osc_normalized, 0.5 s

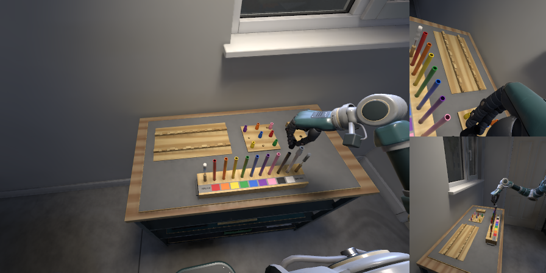R 418 -363 243, 2 3 -100, 76 65 3, 3, tips 14 36 124, 24 55 126, 6 55 125, -10 43 56, -22 41 51. Base. Head -10 52. Camera 125 -19 716, 61 -10 -79, -17 -98 0

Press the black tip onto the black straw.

[-0.061, 0.005, -0.034, 0.001, 0.005, -0.021, 1.00, 0.002, -0.028, 0.012, 0.001, 0.011, 0.001, 0.001, 0.007, 0.006, 0.000, 0.000, 0.000, 0.000, 0.000, 0.000, 0.000, 0.000, 0.000, 0.000, 0.000]
